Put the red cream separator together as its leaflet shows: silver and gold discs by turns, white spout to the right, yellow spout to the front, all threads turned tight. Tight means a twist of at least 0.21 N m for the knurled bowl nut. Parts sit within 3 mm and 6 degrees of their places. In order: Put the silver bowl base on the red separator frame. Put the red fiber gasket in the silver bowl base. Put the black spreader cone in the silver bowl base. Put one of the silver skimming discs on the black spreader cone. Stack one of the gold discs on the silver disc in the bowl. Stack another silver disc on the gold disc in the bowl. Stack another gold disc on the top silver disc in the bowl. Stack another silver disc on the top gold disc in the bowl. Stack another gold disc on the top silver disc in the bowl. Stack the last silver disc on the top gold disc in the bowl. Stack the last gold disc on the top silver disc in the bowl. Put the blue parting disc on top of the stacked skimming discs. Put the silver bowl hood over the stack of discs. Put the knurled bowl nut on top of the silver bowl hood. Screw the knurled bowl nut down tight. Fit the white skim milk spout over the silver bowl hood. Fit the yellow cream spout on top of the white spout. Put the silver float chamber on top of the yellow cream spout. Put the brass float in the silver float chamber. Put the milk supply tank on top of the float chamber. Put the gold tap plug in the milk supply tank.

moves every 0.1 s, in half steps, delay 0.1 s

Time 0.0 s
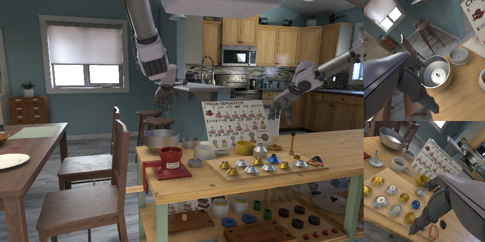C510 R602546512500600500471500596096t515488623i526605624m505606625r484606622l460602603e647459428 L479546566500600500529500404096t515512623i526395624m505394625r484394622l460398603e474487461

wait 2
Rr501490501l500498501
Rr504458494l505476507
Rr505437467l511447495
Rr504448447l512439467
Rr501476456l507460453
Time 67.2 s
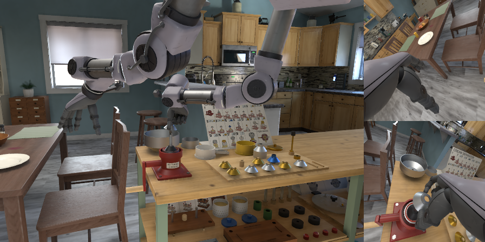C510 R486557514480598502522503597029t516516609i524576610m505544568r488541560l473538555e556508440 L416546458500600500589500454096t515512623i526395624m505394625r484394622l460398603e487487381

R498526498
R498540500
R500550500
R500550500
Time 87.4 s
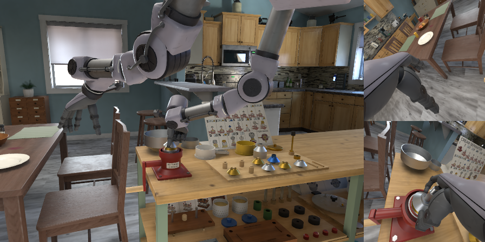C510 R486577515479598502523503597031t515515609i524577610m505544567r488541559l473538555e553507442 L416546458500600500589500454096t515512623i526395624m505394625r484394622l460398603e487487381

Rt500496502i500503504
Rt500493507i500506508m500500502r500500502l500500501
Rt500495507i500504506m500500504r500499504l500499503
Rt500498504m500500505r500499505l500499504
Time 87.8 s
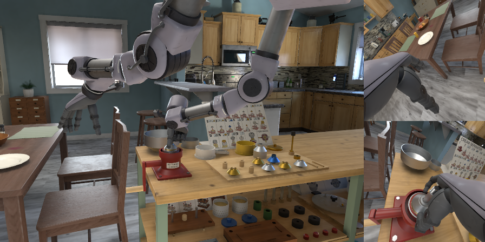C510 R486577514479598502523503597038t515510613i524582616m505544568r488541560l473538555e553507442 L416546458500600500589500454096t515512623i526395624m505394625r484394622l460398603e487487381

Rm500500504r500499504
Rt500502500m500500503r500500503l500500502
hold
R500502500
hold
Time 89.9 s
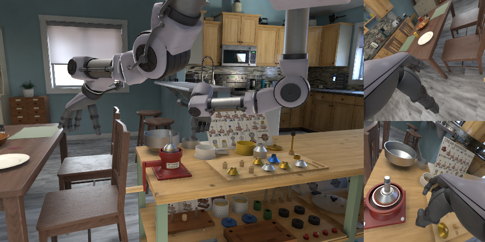C510 R513567509485599501523502597021t516521613i523571614m505544571r489540563l473537557e580509435 L416546458500600500589500454096t515512623i526395624m505394625r484394622l460398603e487487381

R604560479499500494500
R606562479499500492500
R604560479499500494500t500499500
R600560479499500494500
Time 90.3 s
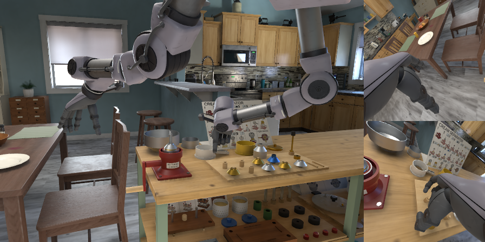C510 R536579504490599501523502597035t515512613i524580614m505544574r489540566l473537559e597506432 L416546458500600500589500454096t515512623i526395624m505394625r484394622l460398603e487487381

R577550484
R551540490500500496500
R524520495
R506506499
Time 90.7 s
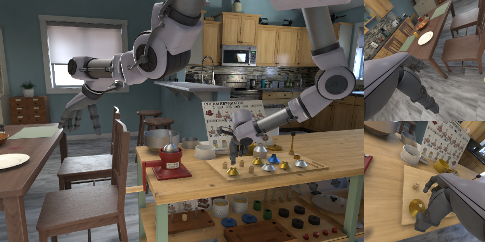C510 R552590501493600500523501597036t515512613i524581614m505544574r489540566l473537559e606503431 L416546458500600500589500454096t515512623i526395624m505394625r484394622l460398603e487487381

hold
hold
R500510500
R500522500
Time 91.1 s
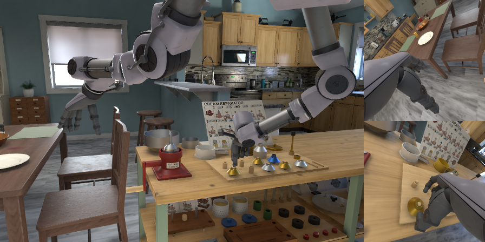C510 R553591500493600500523501597036t515512613i524581614m505544574r489540566l473537559e606503431 L416546458500600500589500454096t515512623i526395624m505394625r484394622l460398603e487487381

R500540498
R498550500
R500542500
R500520500t500502498i500498498
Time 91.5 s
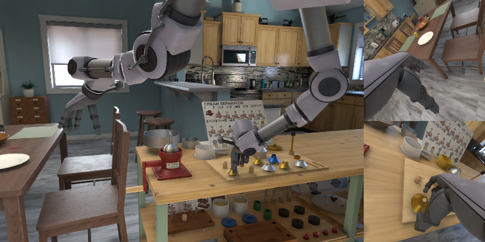C510 R553599500493600500523501597036t515512613i524581614m505544574r489540566l473537559e602504432 L416546458500600500589500454096t515512623i526395624m505394625r484394622l460398603e487487381

R502510500t500505495i500495495
R500508500
R498508500t500504498i500496498
Rt500500501i500500501r500500499
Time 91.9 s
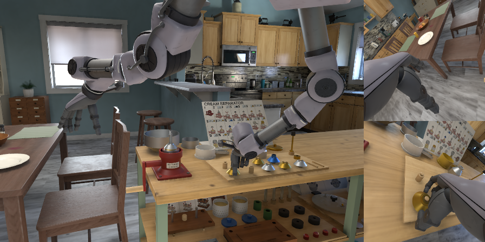C510 R553602501493600500523501597030t516516609i524577610m505544574r489540566l473537559e600505432 L416546458500600500589500454096t515512623i526395624m505394625r484394622l460398603e487487381

R500508498m500500499r500500498l500500499
hold
Rt500501500i500499499m500500498r500500498
R500506498500500500500l500500499
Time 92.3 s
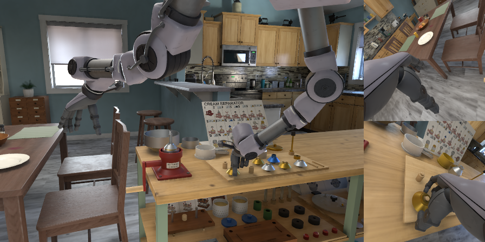C510 R553602501493600500523501597031t515515610i524578611m505544572r489540564l473537558e600505432 L416546458500600500589500454096t515512623i526395624m505394625r484394622l460398603e487487381

hold
hold
R500500496t501503500i500498500
R498496498t501505500i500496500m500500499r500501499l500501499
R500494498m500500498r500501498l500501498
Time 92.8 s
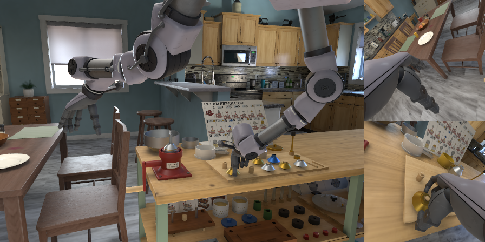C510 R553602501493600501523501597031t515515609i524578610m505544571r489540563l473537558e600505432 L416546458500600500589500454096t515512623i526395624m505394625r484394622l460398603e487487381

R500492500t500504499m500500497r500500497
R500484500i500496499r500500498l500500498
R498474500m500500498r500500498
R500466500
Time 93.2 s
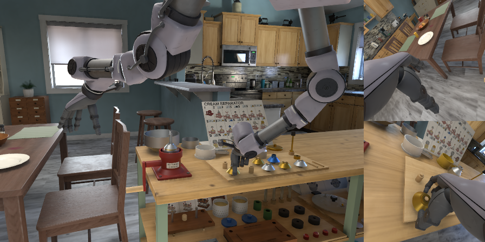C510 R553600500493600500523501597029t515516609i524577610m505544568r489541561l473538556e601505432 L416546458500600500589500454096t515512623i526395624m505394625r484394622l460398603e487487381

R498458500
R480440504
R459422509500500502500
R435412514500500504500
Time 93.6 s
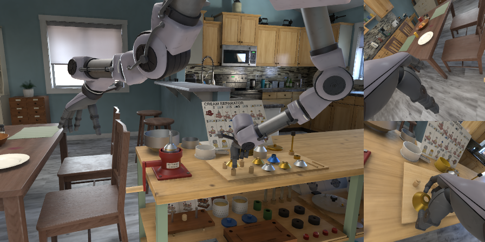C510 R552591501493600500523501597029t515516609i524576610m505544567r488541560l473538555e605503431 L416546458500600500589500454096t515512623i526395624m505394625r484394622l460398603e487487381

R420408518501500506500
R406412520501500506500
R400420519501500506500
R392428520501500506500
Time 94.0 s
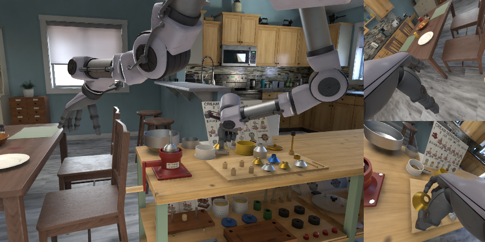C510 R536573504489599501523501597029t515516609i524576610m505544567r488541560l473538555e600505432 L416546458500600500589500454096t515512623i526395624m505394625r484394622l460398603e487487381

R390436522501500506500
R382446525501500506500
R380458525501500506500
R376472526501500508500
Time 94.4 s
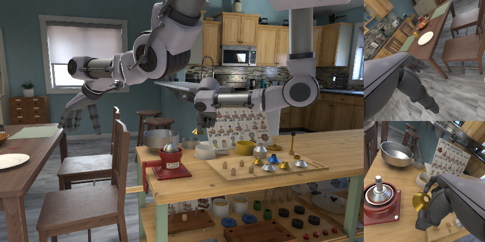C510 R513559509485599502523502597029t515516609i524576610m505544567r488541560l473538555e581509435 L416546458500600500589500454096t515512623i526395624m505394625r484394622l460398603e487487381

R380486523501500508500t501504499l500501499
R405502518501500506500
R437514512
R470514506500500502500
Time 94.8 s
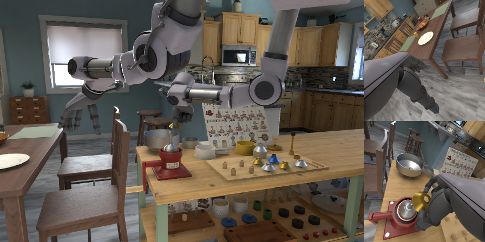C510 R490556514481598502523503597029t515517609i524576610m505544567r488541560l473539554e559509439 L416546458500600500589500454096t515512623i526395624m505394625r484394622l460398603e487487381

Rt501505499i500494498
R500500500
hold
hold
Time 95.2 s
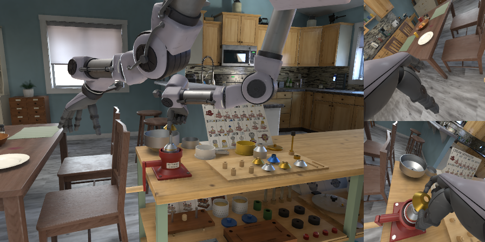C510 R486557514480598502523503597029t516516609i524576610m505544567r488541560l473539554e556508440 L416546458500600500589500454096t515512623i526395624m505394625r484394622l460398603e487487381

R500504500
R500510500
R500524500
R500536500
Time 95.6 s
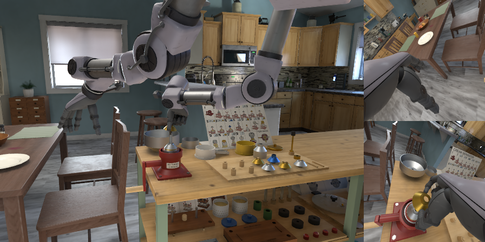C510 R486559514480598502523503597029t516516609i524576610m505544567r488541560l473539554e556508440 L416546458500600500589500454096t515512623i526395624m505394625r484394622l460398603e487487381

R502542500
R500542500
R500544500
R500542500
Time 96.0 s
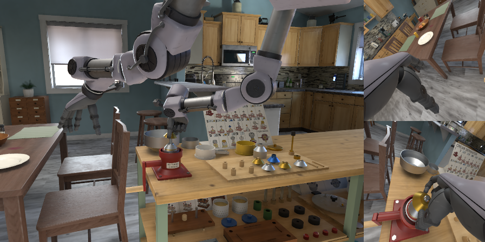C510 R486567514480598502523503597029t516516609i524576610m505544567r488541560l473539554e555508440 L416546458500600500589500454096t515512623i526395624m505394625r484394622l460398603e487487381

R502540500
R500534500t501504499i500496499
R500522500t500501500i500499500
Rt500500501i500501500
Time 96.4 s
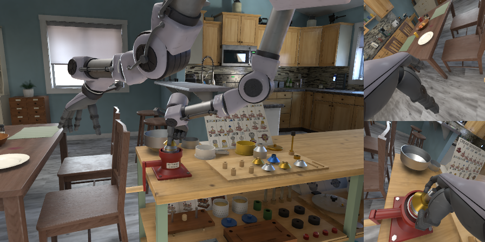C510 R486575514480598502523503597029t516516609i524576610m505544567r488541560l473539554e554508441 L416546458500600500589500454096t515512623i526395624m505394625r484394622l460398603e487487381

Rt500499502
Rt500499502i500501500
Rt500498502i500501501
Rt500497505i500504504
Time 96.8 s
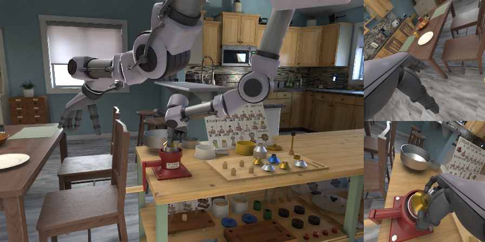C510 R486576514480598502523503597031t516515611i524577610m505544567r488541560l473539554e554508442 L416546458500600500589500454096t515512623i526395624m505394625r484394622l460398603e487487381

Rt500497505i500505506
Rt500498503i500504505
Rt500499501i500502503m500500503r500499503l500499503
Rt500499500m500500505r500499504l500499504
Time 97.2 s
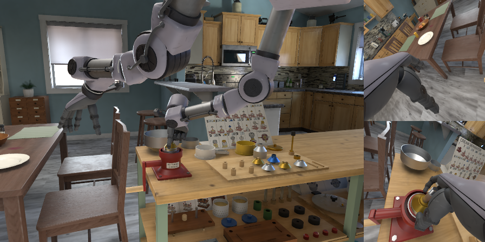C510 R486576514480598502523503597037t515512615i524583616m505544567r488541560l473539554e554508442 L416546458500600500589500454096t515512623i526395624m505394625r484394622l460398603e487487381

Rt500498500m500500505r500499505l500499504
Rm500500504l500499503
Rr500500502
hold
R500498500r500500501
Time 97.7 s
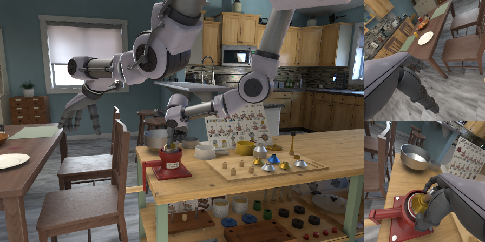C510 R486576514480598502523503597038t515510615i524583617m505544573r489540565l473538559e554508442 L416546458500600500589500454096t515512623i526395624m505394625r484394622l460398603e487487381

R500486500
R500468500
R500444500
R500428500
